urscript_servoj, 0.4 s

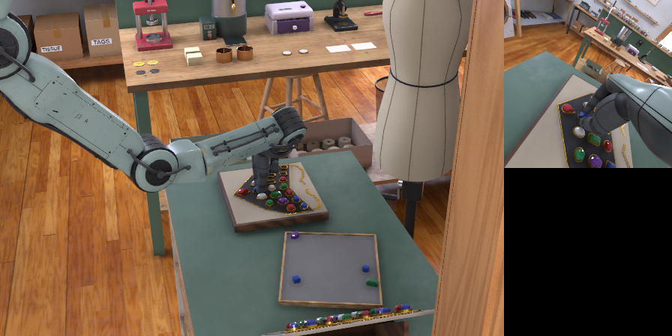R joints -9 33 61 37 -86 -66, 654 225 48, -12 4 -99, 23 97 2, 2, tips 19 41 149, 21 71 150, 8 53 84, -13 49 75. Torso joints 766. Camera 53 -1232 993, 32 81 -49, 92 -39 -3
servoj([-0.1520, 0.5816, 1.0678, 0.6541, -1.4949, -1.1469])
rq_move(251)
set_thumb([0.019, 0.041, 0.149])
set_index([0.021, 0.071, 0.150])
set_middle([0.008, 0.053, 0.084])
set_ring([-0.013, 0.049, 0.075])
set_torso([0.766])

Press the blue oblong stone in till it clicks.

servoj([-0.1682, 0.5515, 1.1984, 0.5725, -1.5510, -1.1111])
rq_move(230)
set_thumb([0.019, 0.035, 0.149])
set_index([0.020, 0.078, 0.150])
set_middle([0.008, 0.053, 0.088])
set_ring([-0.013, 0.049, 0.078])
